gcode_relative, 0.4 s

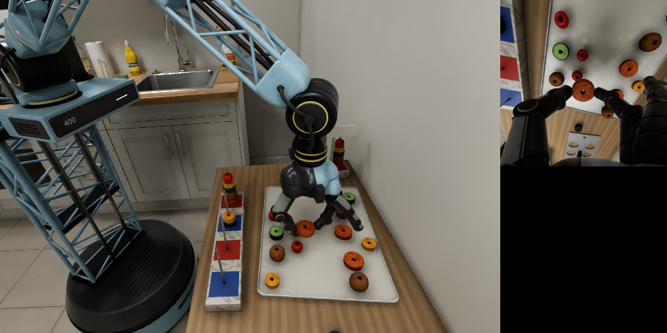R 864 -90 99, 0 0 -100, 87 49 0, 37, tips 0 -32 175, 30 109 169, 0 28 177, -30 108 170. Camera 922 -511 546, -33 76 -56, 93 35 -7

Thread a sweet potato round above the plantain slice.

G91 G1 X-78.2 Y3.9 Z52.3 A-0.1 B0.0 C-3.7 S22.1
M100 (index) 0.0 -9.4 4.5
M100 (ring) 0.0 -6.5 3.2
